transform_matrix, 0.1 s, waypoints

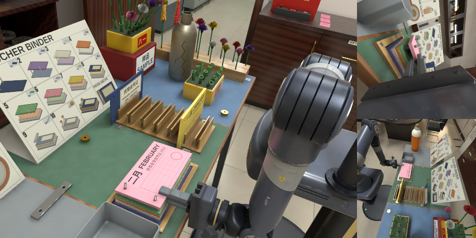R 323 329 55, 100 2 -4, 4 0 100, 7. Base. Camera 158 784 621, 26 -77 -58, -91 -40 11
matrix: -0.021 0.044 0.999 0.323 1.000 0.004 0.021 0.329 -0.004 0.999 -0.044 0.055; gripper: 0.007
base: 0.000 0.000 0.000

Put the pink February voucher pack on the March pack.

matrix: -0.020 0.037 0.999 0.323 1.000 0.003 0.019 0.329 -0.003 0.999 -0.037 0.056; gripper: 0.013
base: 0.000 0.000 0.001
